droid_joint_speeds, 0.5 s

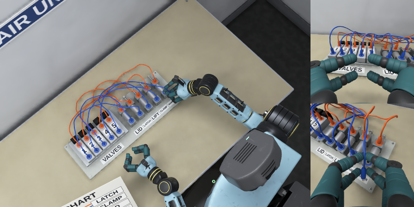R joints -4 9 1 115 29 -68 74, 515 -194 94, 64 34 -69, 36 -92 -11, 0, tips 19 -4 129, 19 12 130, -19 15 131, -19 -10 130. L joints -22 12 -26 118 120 28 -27, 476 118 123, 98 -7 -18, -8 -100 0, 16, tips 19 16 109, 19 -16 109, -19 -16 109, -19 16 109. Torso joints 808. Base. Camera 124 274 1703, 24 -23 -94, -78 -62 -4

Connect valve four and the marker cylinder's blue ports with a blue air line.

[-0.27, 0.07, 0.02, -0.04, 0.50, 0.82, -0.63, 1.00, 0.000, 0.000, 0.000, 0.000, 0.000, 0.000, 0.000, 0.000, 0.000, 0.000, 0.000, 0.000, 0.00, 0.00, 0.00, -0.01, 0.00, 0.00, 0.00, 0.86, 0.000, 0.000, 0.000, 0.000, 0.000, 0.000, 0.000, 0.000, 0.000, 0.000, 0.000, 0.000, 0.001, 0.000, 0.000, 0.000]
